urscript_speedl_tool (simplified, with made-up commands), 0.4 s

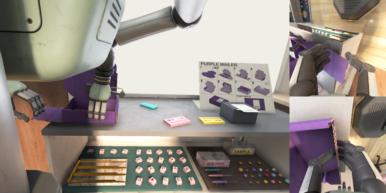R -184 262 588, -17 98 5, 9 7 -99, 0, tips 0 -9 144, 23 5 147, 0 6 146, -23 6 147. L -424 245 550, 54 84 4, -84 54 -7, 39, tips 0 29 145, 23 -28 147, 0 -28 146, -23 -27 147. Base. Camera 1029, 1 28 96, 100 -4 0

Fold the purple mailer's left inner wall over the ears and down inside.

right: speedl(in_tool([0.000, -0.002, 0.003, 0.00, -0.02, 0.00]), a=5)
right: rq_move(255)
right: set_thumb([0.000, 0.000, 0.000])
right: set_index([0.000, 0.000, 0.000])
right: set_middle([0.000, 0.000, 0.000])
right: set_ring([0.000, 0.000, 0.000])
left: speedl(in_tool([-0.102, -0.004, 0.052, 0.08, -0.02, -0.01]), a=5)
left: rq_move(175)
left: set_thumb([0.000, 0.000, 0.000])
left: set_index([0.000, 0.000, 0.000])
left: set_middle([0.000, 0.000, 0.000])
left: set_ring([0.000, 0.000, 0.000])
set_base([0.000, 0.000, 0.000])
